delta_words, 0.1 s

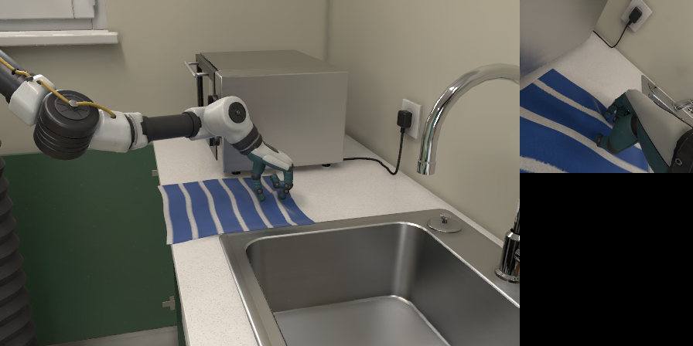R 33 452 1054, 1 100 1, 97 -1 23, 21, tips 15 19 124, 15 67 126, 6 43 74, -10 40 66, -22 39 60. Camera 1377, 0 35 94, 100 0 0

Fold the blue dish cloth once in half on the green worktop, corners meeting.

R left 4 down 4 near 2 tipaway 0 close 2t500499500i500494499m500500500r500500499l500500500
